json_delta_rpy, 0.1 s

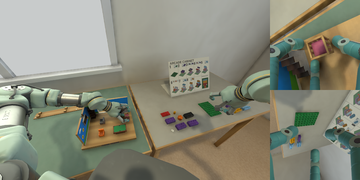R 581 -279 229, 59 -4 -81, 78 28 56, 49, tips 0 -41 146, 25 15 147, -24 14 147. L 472 209 53, 39 -50 -78, -83 -56 -6, 52, tips 0 42 147, 26 -15 147, -26 -15 146. Base. Camera 107 27 590, 74 24 -63, 31 -95 0

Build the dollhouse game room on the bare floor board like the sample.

{"right": {"grip": 0.34}, "left": {"position": {"x": -2.8, "y": 5.3, "z": 13.4}, "grip": 0.37}}
